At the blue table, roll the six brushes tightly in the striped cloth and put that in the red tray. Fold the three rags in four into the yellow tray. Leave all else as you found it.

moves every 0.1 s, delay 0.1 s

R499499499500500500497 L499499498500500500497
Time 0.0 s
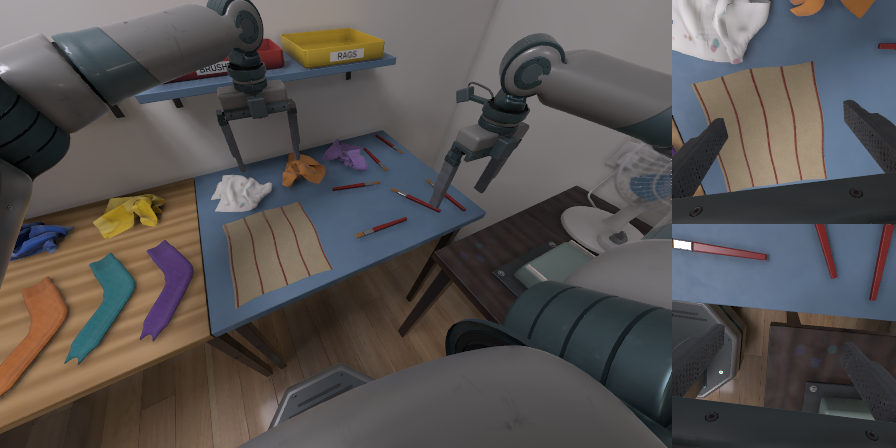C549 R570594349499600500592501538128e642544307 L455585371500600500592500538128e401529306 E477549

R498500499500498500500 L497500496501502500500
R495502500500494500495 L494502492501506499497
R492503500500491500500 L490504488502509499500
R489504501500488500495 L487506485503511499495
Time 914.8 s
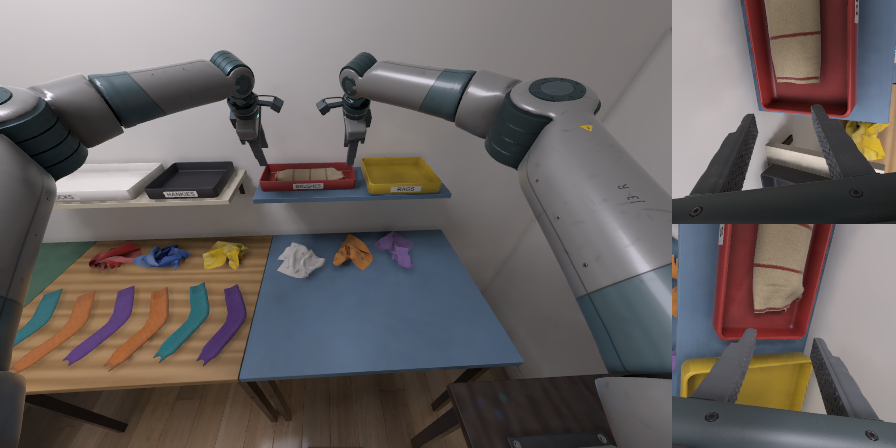C539 R508576428496586551492448585060e568526331 L438576425495586550508550414060e392527321 E500539

Re500491504 Le500489505
Re500491504 Le501489505
R501499498e499491504 L500498499e501490504
Re499492504 Le501491504
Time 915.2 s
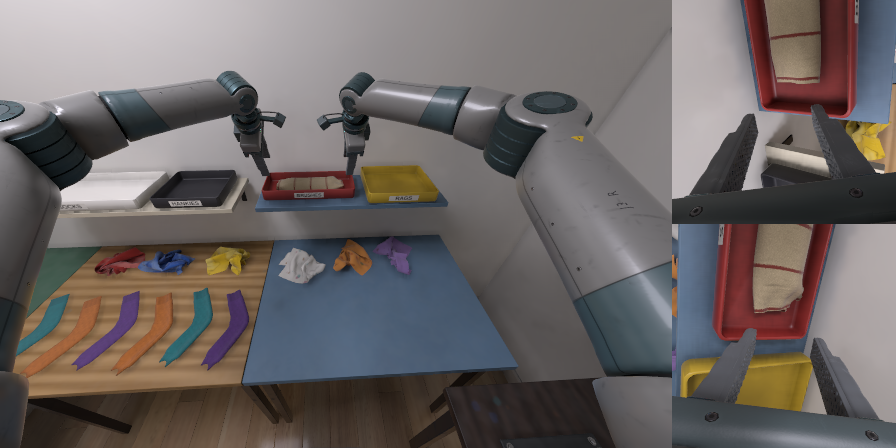C539 R508584428496586551492448585060e570530332 L438584425495586550508550414060e390531322 E500539

R501498498e498492504 Le502491504
Re498494503 Le502493504
Re497497503 L501498498e503495504
Le504497504
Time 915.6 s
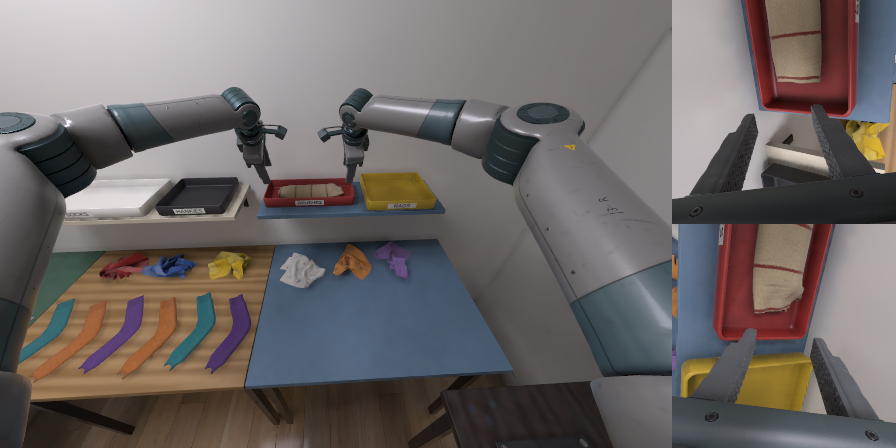C539 R508592428496586551492449585060e571533333 L438592425495586550508550414060e389534322 E500539

hold
hold
hold
hold
R502497498 L502498498 B501501500
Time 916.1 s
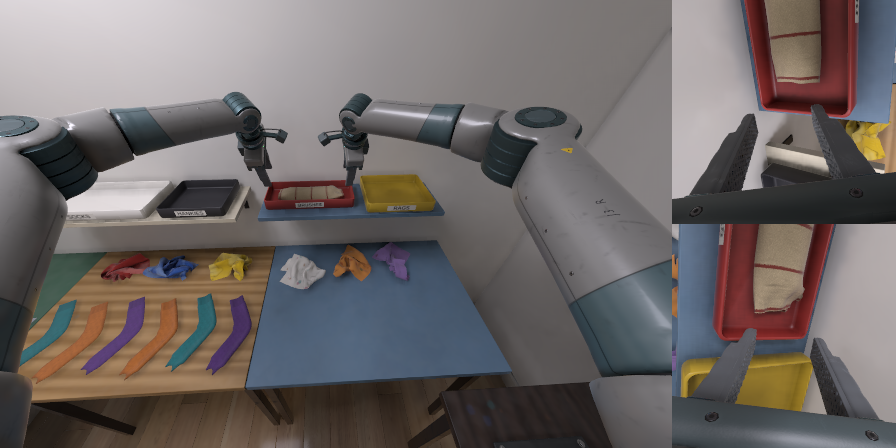C539 R508593428496586551491449585060e571534333 L438593425495586550508550414060e389534322 E500539

R504498497 L504498497 B502503500
R506498496 L506498496 B502505500
R507499495 L507499495 B503506500
R509498493 L509499493 B505508500
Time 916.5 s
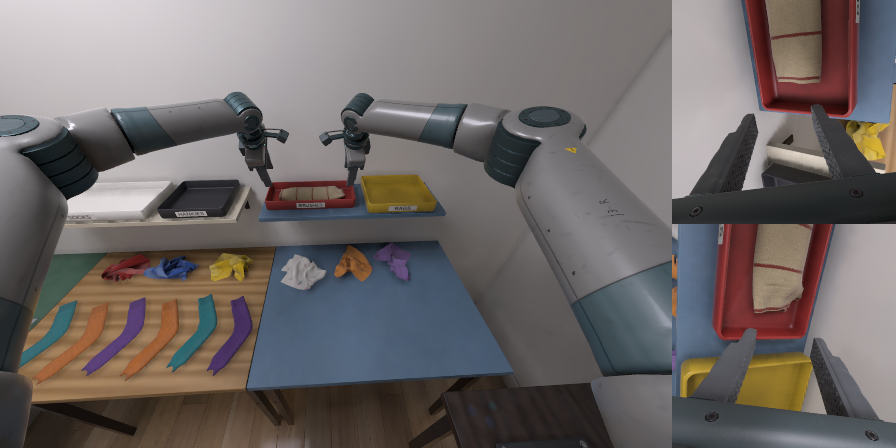C539 R509593427496586551492449585060e572534333 L439593424495586550508550414060e389534322 E500539

R512498492 L512498492 B506510500
R514499492 L513499492 B506511500
R514499491 L514499491 B506511500
R516499490 L515498490 B507512500
